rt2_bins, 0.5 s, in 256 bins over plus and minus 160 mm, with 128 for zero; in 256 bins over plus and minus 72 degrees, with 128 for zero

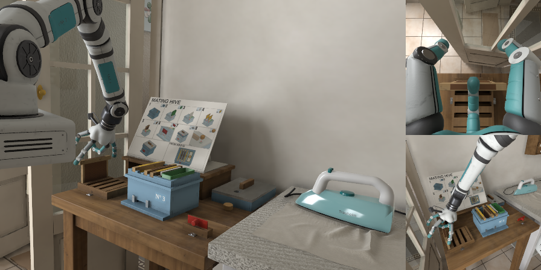R 442 560 934, -16 55 -82, 75 -46 -46, 114, tips 0 -80 147, 76 -24 147, 56 77 144, 12 -16 109, -91 -30 144. Base. Camera -25 -698 1227, 63 76 -15, 77 -63 5

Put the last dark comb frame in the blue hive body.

0 128 128 128 128 128 128 84 128 128 128 128 128 128 121 119 131 128 128 128 140 132 132 128 128 128
